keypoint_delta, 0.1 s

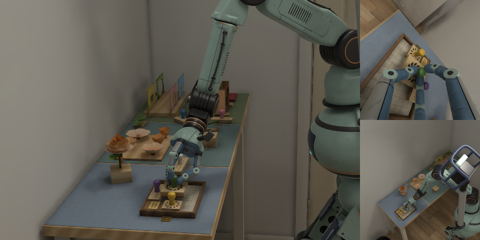R -42 632 1413, -36 60 -71, -91 -38 14, 14, tips 0 -14 146, 16 9 146, -11 6 145. Base. Camera 1502, -1 32 95, 100 4 0

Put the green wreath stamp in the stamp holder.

R499507502487494501512504497t500517491i477486485m521489485 B500500500
